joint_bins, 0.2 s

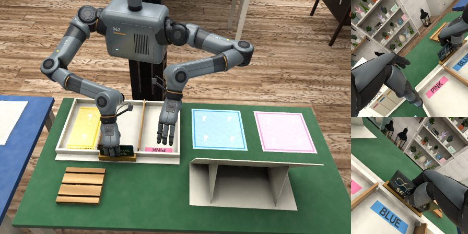R joints 60 30 -67 99 33 -71 63, 595 71 864, 2 1 -100, 95 32 2, 1, tips 17 36 124, 24 55 125, 6 54 124, -13 51 121. L joints 25 87 -23 136 58 -71 60, 518 260 974, 0 1 -100, -100 0 0, 96, tips 17 13 122, 29 -106 123, 6 -107 125, -18 -107 121. Torso joints 592. Base. Camera 1202 413 1825, -66 -11 -74, -21 98 4

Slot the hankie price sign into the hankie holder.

127 128 128 128 129 130 128 0 128 128 128 128 128 128 128 128 128 128 129 129 128 128 128 128 128 128 128 255 128 128 128 128 128 128 128 128 128 128 128 128 128 128 128 128
